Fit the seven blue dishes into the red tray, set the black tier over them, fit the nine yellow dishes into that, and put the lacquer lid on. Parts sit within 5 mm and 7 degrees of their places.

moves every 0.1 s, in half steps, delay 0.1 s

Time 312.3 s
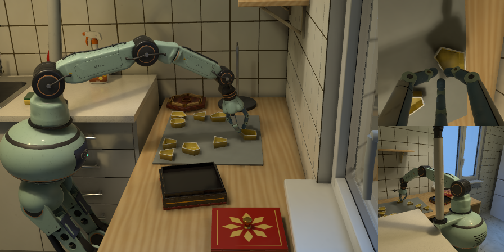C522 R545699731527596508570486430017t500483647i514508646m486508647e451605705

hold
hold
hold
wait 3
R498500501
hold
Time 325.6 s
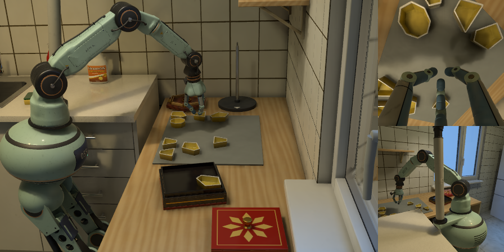C522 R501687759508599511599493493018t500483647i515509647m485508647e434574714

R500550627500488500500
R500554601502490499500
R499540564504494499500
R501522530
R502508509502498499500
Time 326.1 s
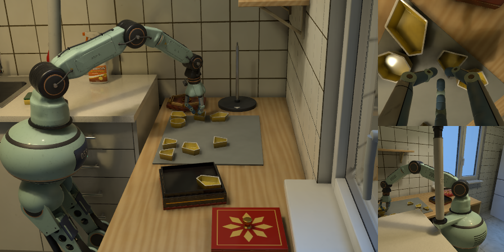C522 R500699786506599512600494502018t500483647i515509647m485508647e436594731

R501504502
hold
hold
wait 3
R500502500
R500508500
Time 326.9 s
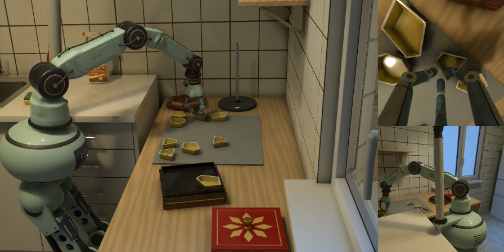C522 R501699786507599512600493502018t500483647i515509647m485508647e436595732

R499510498
R499510498
R497510500
R498512501
R500512500
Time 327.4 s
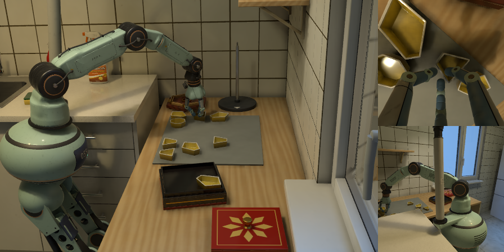C522 R500702786507599512600493502018t500483647i515509647m485508647e437597732

R500512500
R500512500t500506500i495497500m505498500
R500512500
R500508500t500506500i495497500m505497500
Rt500506499i495497499m505497499
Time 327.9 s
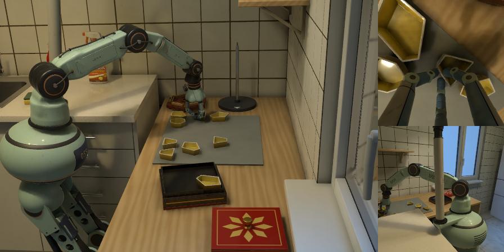C522 R500705786506599512600493502010t500488647i511507647m489507647e437599733

Rt500506500m505497500
Rt500501499i499499499m505497499
Rm505497499
Rt500510495i487493493m510494493
Rt500519490i477487485m520489485
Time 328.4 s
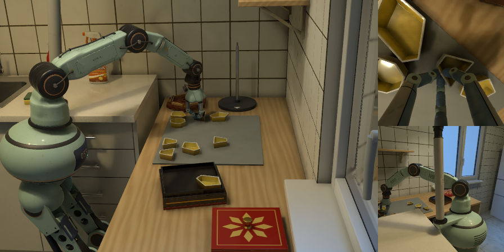C522 R500705786507599512600493502004t500491647i511506647m493503647e437599733

R500498500t500524485i470483476m527485476
R500492500
R500476500
R500456500i472483477m526485478
R501440494500502500500
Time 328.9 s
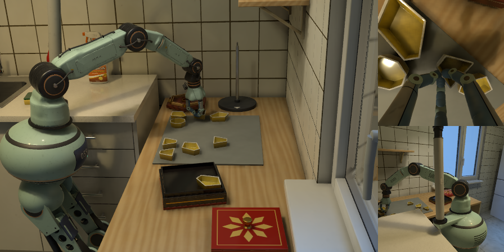C522 R500702786507599512600493502000t500494646i509505646m494503646e437597733

R499432483500504500500
R496436460500510500500
R495448428500516503500
R495466395498522504500
R491484375497526502500
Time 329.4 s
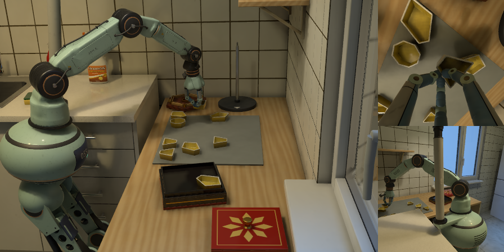C522 R499686774507599512600494493000t500494646i509505646m494503646e434582726

R491494365498530501500
R490498363498530501500
R490500361497530502500
R492500362497530502500
R492500362498530501500
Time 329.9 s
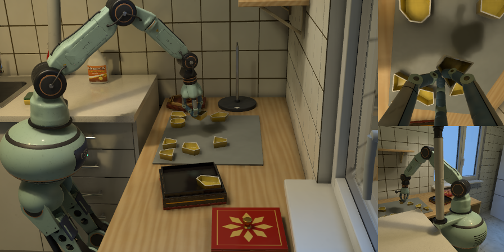C522 R497685737509599508594494466000t500494646i509505646m494503646e432567708

R490500361498532501500
R490498361498532501500
R492498362498530501500
R492500362497530500500
R492500362497530500500
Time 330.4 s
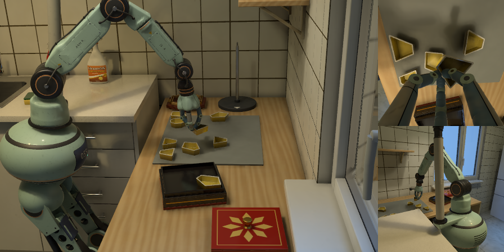C522 R494685699510599506580495441000t500494646i509505646m494503646e430560690

R492500362498530501500
R490500363498530501500
R492500362497530500500
R492500362498530497500
R493500361499530498500
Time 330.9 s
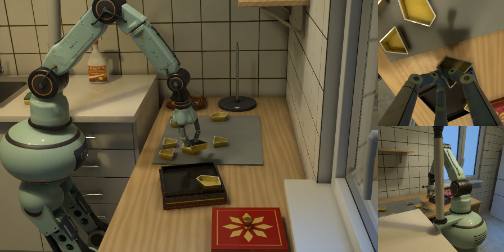C522 R491685662511599502560495420000t500494646i509505646m494503646e428558673

R490500361499530498500
R492500362499530498500
R491500365499530498500
R491502375499528498500
R492506392499524498500
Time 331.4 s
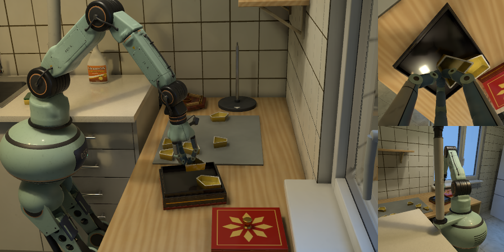C522 R489685624513599499535494407000t500494646i509505646m494503646e426562656

R495512425497518500500
R498516458497510500500
R499514483
hold
R500500500499500498500
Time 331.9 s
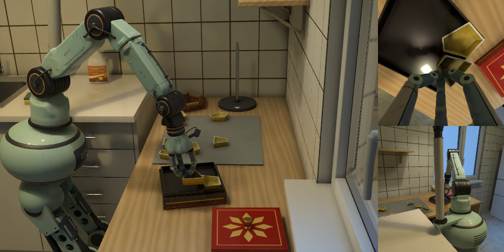C522 R488688609513599497525494403000t500494646i509505646m494503646e427567647

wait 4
R500500500
hold
hold
R500502500
R500504500500498497500
R499506498502498496500
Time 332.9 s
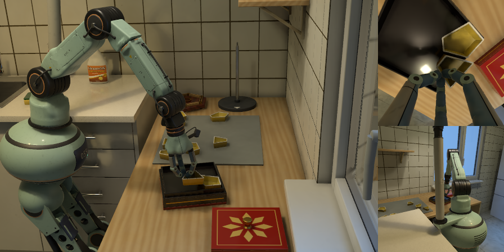C522 R488689610514599497525493403000t500494646i509505646m494503646e427567647

R499506498502498496500
R499508498502498496500
R499510498
R500510500
R500510500
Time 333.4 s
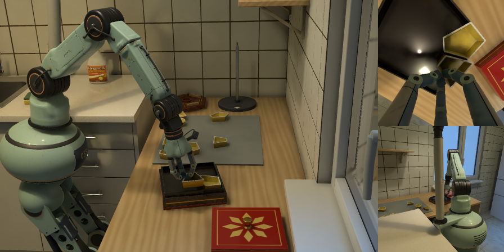C522 R488691609517599498526494404000t500494646i509505646m494503646e427568645

R500510500
R500510500
R500508500
R500510500
R500510500
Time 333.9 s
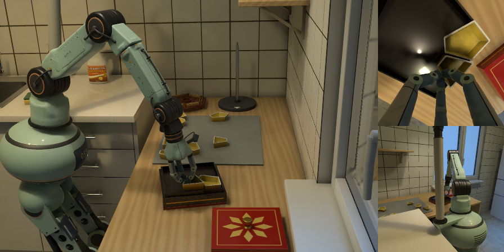C522 R488694609517599498526494404000t500494646i509505646m494503646e428569645

R500510500
R500510500
R500510500
R500506500
R500502500
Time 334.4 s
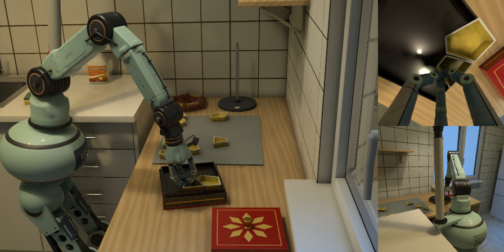C522 R488696609517599498526494404000t500494646i509505646m494503646e429571644

R500502500
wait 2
Rt500511493i485491490m514492490
Rt500500501i499500500m501500500
Rt500498500i502501500m498501500
Rt500496500i503502500m497502500
Rt500492499i506503499m493504499
Rt500492500i506503499m494504500
Ri503501500m495503501
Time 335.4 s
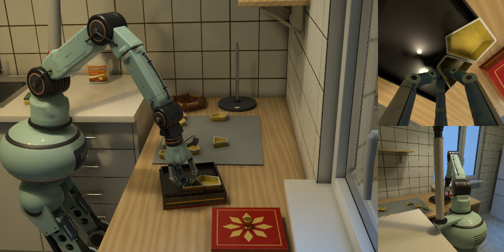C522 R488697609517599498526494404008t500489646i512508647m491505646e429571644

Rm497502501
hold
Ri499499500
hold
Ri499500500
hold
R500496500
R500490500
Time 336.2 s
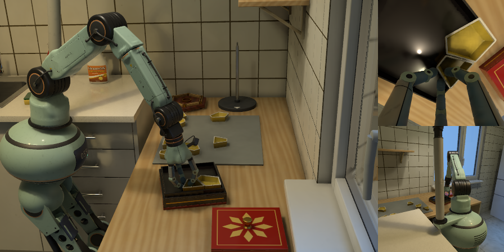C522 R488697609517599498526494404018t500483646i515509647m485508647e429571644

R500478500
R500460500
R501456512500498500500
R505466529
R510480561500494500500
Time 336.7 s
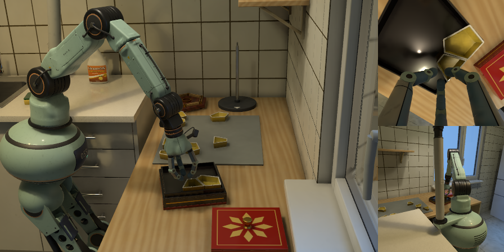C522 R488688611517598498527493404018t500483646i515509647m485508647e426567646

R514492596498490501500
R519498625498488501500
R521500638501486502500
R523500644501484502500
R523500647500484500500
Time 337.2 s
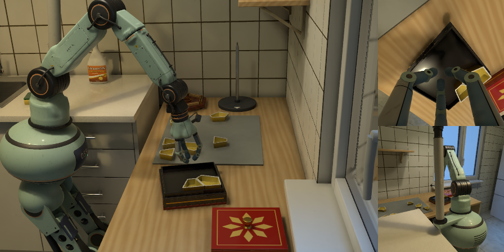C522 R493687641517599499537493407018t500483646i514509647m485508647e427561660

R521500648500484500500
R522500645501486502500
R523500647501486502500
R522500645500484500500
R521500648502484499500
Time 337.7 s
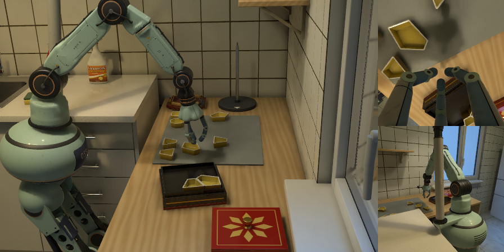C522 R499687681516599500550492413018t500483646i514509647m485508647e430560679

R522502645503484500500
R523500644501484502500
R523500647500486500500
R521500648502486499500
R522502645502484499500
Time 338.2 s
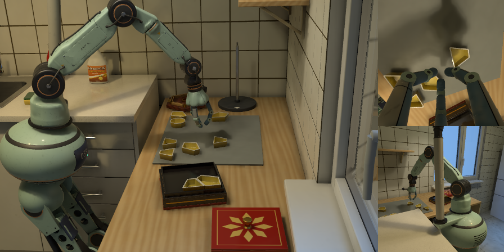C522 R505687721515599502561492421018t500483646i514509647m485508647e434566698

R523502647501484502500
R522502645501484502500
R522512645502484499500
R522528645502486499500
R520544634502486499500
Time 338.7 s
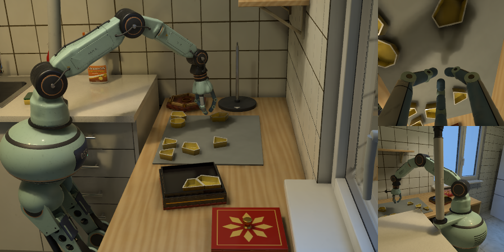C522 R511688761514599504572493431018t500483646i514509647m485508647e437581718

R519554612502488499500
R514548580502492499500
R507532545
R504516518502498499500
R501506504
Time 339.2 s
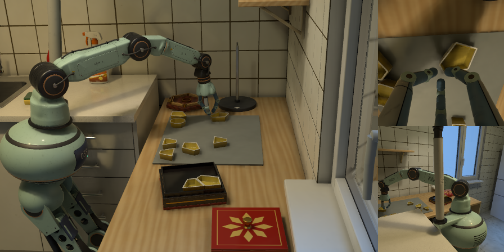C522 R514699784513599505577493437018t500483646i514509647m485508647e439607733

hold
hold
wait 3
R502502499
R502508499
R503512500
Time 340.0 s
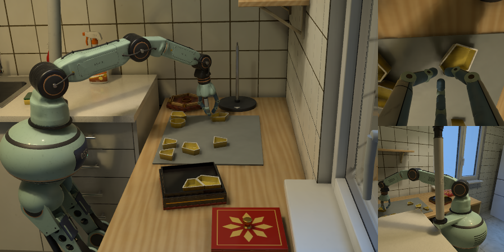C522 R515700784514599506578493437018t500483646i514509647m485508647e440608733

R503512500
R500510500
R500510500500500497500
R500512500
R500510500500500500500
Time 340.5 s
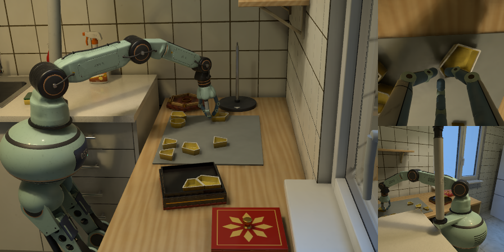C522 R515703784515599506577492437018t500483646i514509647m485508647e440610733

R500510500t500504500i496497500m504498500
R500512500
R500510500t500504500i496497500m504498500
Rt500504500i495497500m505497500
Rt500504500i500500499
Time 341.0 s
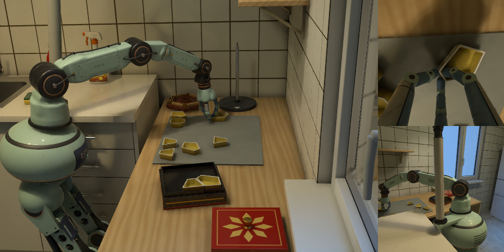C522 R515706784514599506577492437009t500488646i511506647m489506647e440613733

R500500500t500504501i501501500m505497500
Rt500499500m505497499
Rt500503498i493496497m506497497
Rt500510494i484491491m514493490
R500496500t500512494i483491490m514492490
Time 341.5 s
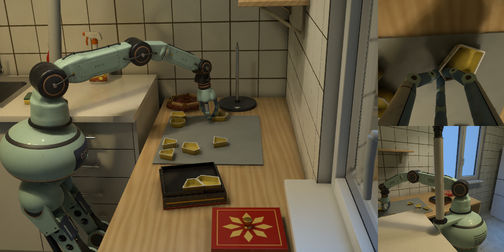C522 R515706784514599506577492437003t500491646i510506647m494503647e440613733

R500492500t500512493i483491489m515492489
R500478500t500513492i481489487m517491487
R500458500t500514492i480489486m519490486
R499440496t500514492i479488486
R498430484500498500500t500514491i479488485m520490485
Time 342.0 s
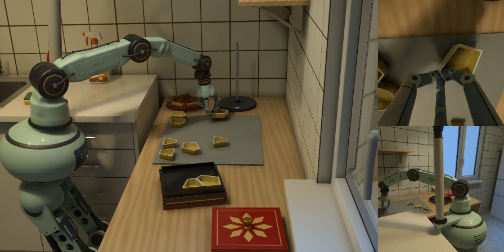C522 R515699784514599506577492437000t500493645i509505646m494502645e440609733

R495436458500496500500t500516490i477487483m521489483
R492448425500492500500t500518489i475486481m523487481
R490466393500488500500t500519487i473485478m525486478
R487484373500488503500
R486494361500486503500
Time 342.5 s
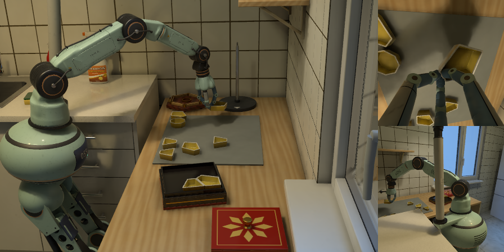C522 R513686765514599507582492443000t500493645i509505646m495502645e438587723

R485498360498486501500
R485498357498486501500
R485500360498486501500
R485500360498486501500
R485500360498486501500
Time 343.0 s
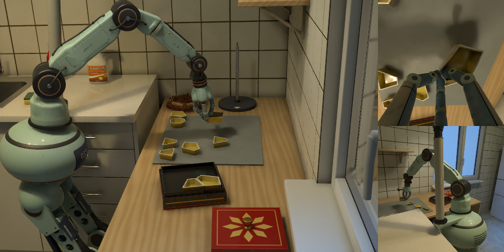C522 R509686727513599509589492454000t500493645i509505646m495502645e436571703

R486498359498486501500
R486498361500486500500
R485500360500486500500
R485500357498486501500
R486500359498486501500
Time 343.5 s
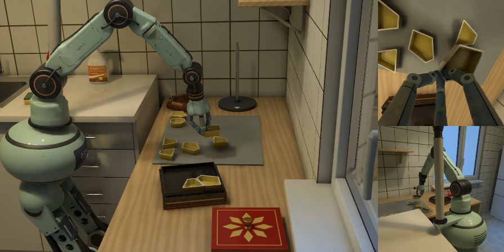C522 R505685688512599511594492466000t500493645i509505646m495502645e434564683

R485500360498484501500
R485500360500484500500
R486500361500486500500
R487500366500488500500
R487500379500488500500
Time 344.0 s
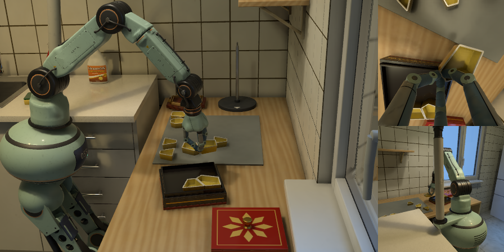C522 R500685650510599513598493480000t500493645i509505646m495502645e433565664

R491508403498490501500
R493520439498494501500
R497524470
R500522490499498498500
R500514497
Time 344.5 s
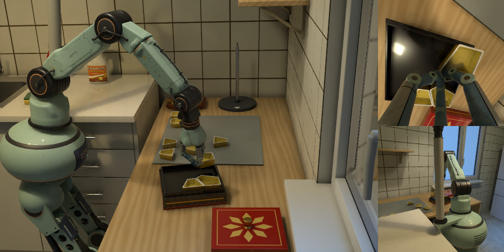C522 R498689631509599513599493486000t500493645i509505646m495502645e433571652

hold
hold
hold
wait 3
R498502501500502497500
R497504500501502494500
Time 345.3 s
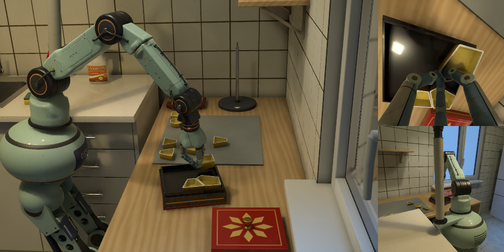C522 R498691631509599513599492487000t500493645i509505646m495502645e434572652

R496502498501502494500
R494502499501502494500
R494506499501502494500
R497508500
R500510500
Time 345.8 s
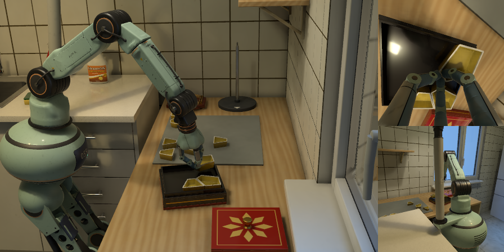C522 R497692631515598513598488485000t500493645i509505646m495502645e432571652

R503510500
R500510500
R500510500
R500510500
R500510500
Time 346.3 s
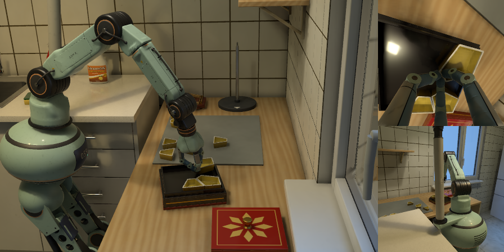C522 R497695631515598513598487484000t500493645i509505646m495502645e433572651

hold
R500502500
hold
hold
R500500500t500517489i476486481m523488481
Rt500506495i487493491m511495491
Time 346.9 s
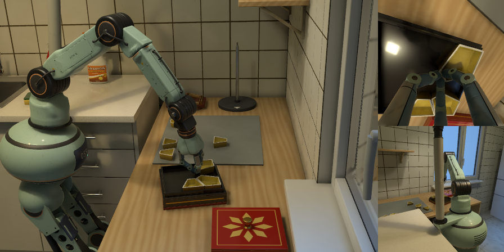C522 R498696631515598513598487484000t500493645i509505646m495502645e434573651

Rt500494501i501501499m496503500
Rt500490502i506504501m491506502
Ri506504501m491507502
Rt500493502i505503501m492506502
Rt500498501i502501501m497502501
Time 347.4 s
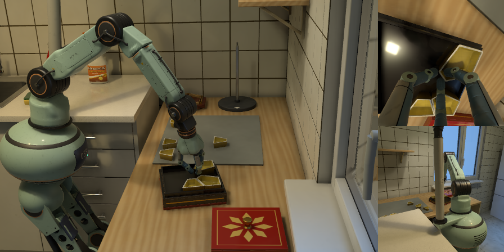C522 R498696631515598513598487484016t500484646i514508646m487508646e434573651

hold
Rt500501500m501500500
Ri499500500
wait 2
R500494500
R500484500
R498468501
R496458505
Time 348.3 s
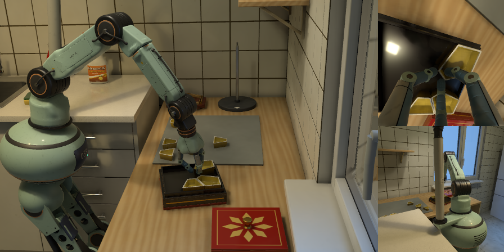C522 R498694631515598513598487484018t500483647i514509647m485509647e433572651

R493462521500500503500
R484476545498498507500
R472490578496498511500
R461496606494498515500
R455500624492496519500
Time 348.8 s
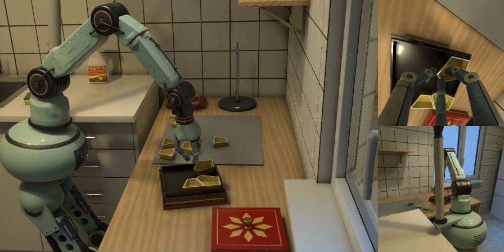C522 R494687641511599512599491485018t500483647i514509647m485509647e430564658

R452504631492496519500
R452518631492496519500
R453534628495496519500
R459548613496498518500
R468552589495498514500
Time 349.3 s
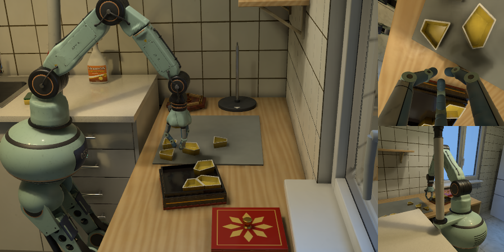C522 R480691676493600504599507489018t500483647i514509647m485509647e431561677

R479540557
R488522527501500504500
R496508508
hold
R500500500
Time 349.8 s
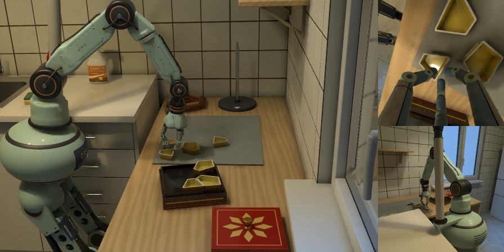C522 R475699689486599502598514489018t500483647i514509647m485509647e435566685

hold
hold
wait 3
R500502500
R500508500
R501512502
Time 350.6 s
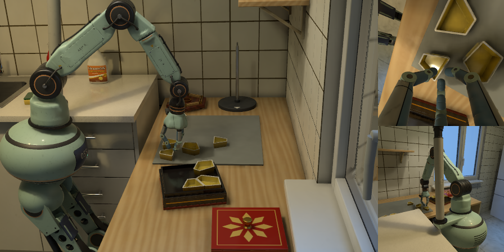C522 R475700689486599502598514489018t500483647i514509647m485509647e435566685

R501512502500498500500
R500510500
R500510500
R500512500
R500512500
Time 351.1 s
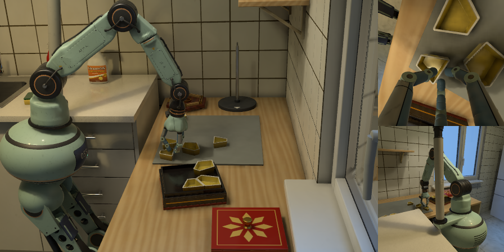C522 R475703690486599502598514490018t500483647i514509647m485509647e437568685

R500512500t500506500i495497500m505497500
R500510500
R500508500t500506500i495497500m505497500
Rt500506499i494496499m505497499
R500502500t500501499m505497499
